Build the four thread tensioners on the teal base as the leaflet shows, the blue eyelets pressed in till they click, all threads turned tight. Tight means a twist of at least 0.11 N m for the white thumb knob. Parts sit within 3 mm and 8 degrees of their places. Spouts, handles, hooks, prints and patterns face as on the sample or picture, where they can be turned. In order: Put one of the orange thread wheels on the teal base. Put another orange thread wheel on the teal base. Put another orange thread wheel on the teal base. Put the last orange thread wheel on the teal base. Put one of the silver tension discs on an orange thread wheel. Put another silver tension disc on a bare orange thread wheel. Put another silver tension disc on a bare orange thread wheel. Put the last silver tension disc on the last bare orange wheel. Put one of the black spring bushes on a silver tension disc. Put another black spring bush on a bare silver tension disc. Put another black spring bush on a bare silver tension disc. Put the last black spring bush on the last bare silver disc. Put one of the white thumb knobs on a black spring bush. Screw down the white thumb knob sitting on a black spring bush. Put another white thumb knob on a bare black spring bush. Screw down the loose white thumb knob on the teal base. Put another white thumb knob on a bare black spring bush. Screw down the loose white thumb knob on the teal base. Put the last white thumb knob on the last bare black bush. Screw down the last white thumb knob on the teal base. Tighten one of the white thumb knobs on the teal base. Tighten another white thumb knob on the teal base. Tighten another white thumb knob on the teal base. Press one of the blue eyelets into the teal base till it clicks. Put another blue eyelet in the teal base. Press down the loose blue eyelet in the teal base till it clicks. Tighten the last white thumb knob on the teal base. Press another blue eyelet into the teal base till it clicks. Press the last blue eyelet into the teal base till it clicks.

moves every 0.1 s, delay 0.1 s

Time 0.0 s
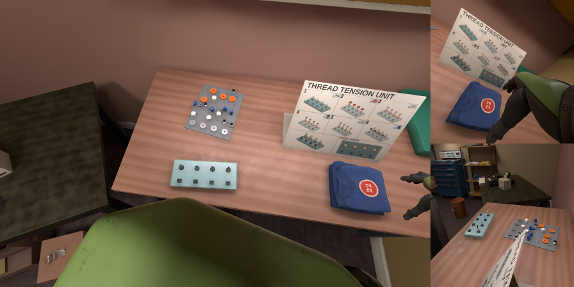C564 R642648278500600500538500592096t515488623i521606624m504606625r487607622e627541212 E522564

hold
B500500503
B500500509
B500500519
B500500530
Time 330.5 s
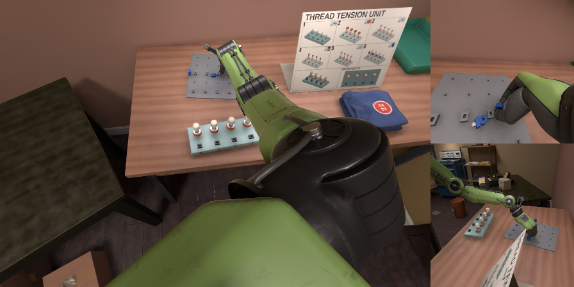C562 R513663433475596515552500586007t515531624i515562625m506543574r490541566e529598334 E460562

Rt500503500i500496500
Rt500503500i501496500
Rt500504500i501496500
Ri501495500
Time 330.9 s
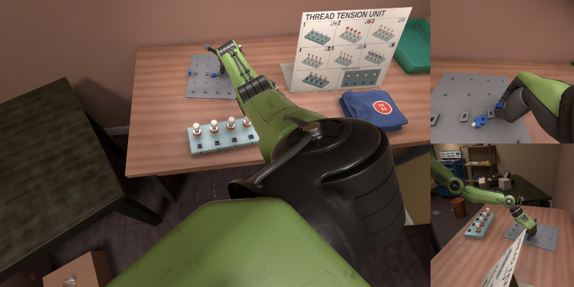C562 R513663433475596515552500586002t515534624i516558625m506543574r490541566e529598334 E460562

Rt500501499i500498499
Rt501507498i501493497m500500498r500500499
Rt501513496i502488495m500500497r500500497
Rt501515495i502487495m500500497
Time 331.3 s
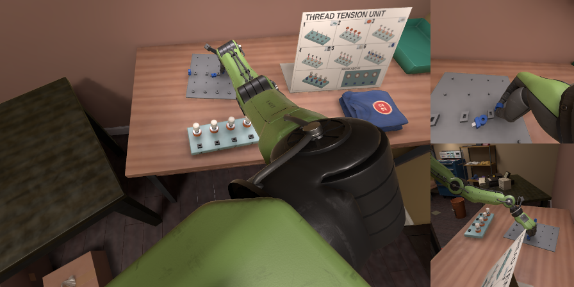C562 R513662433475596515552500586000t515535624i516556625m506544574r490540566e529598334 E460562

Ri502486495m500500497r500500497
Rm500500497r500500497
Rt502514495i503485494m500500497
Rm500500497r500500497
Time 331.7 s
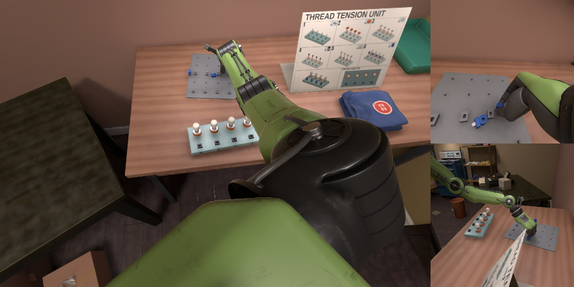C562 R513663433475596515552500586000t515537624i516555625m506544569r490541561e529598334 E460562

Rt502515495m500500497
Rm500500497r500501497
Rm500500497
R500496500500501500500t502512496i500488495r500501498
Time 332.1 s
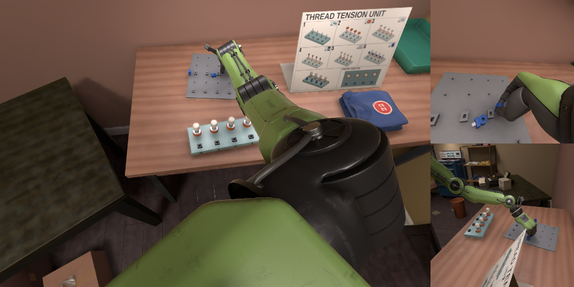C562 R513663433475596515552500586000t515537624i518555625m506544565r490541558e529598334 E460562

R500490499500502500500t502507498i500493498m500501498r500501498
R500478499500503500500t502506498i500495498r500501499
R500463499500505500500i501494498
R499456493500506500500t501506498
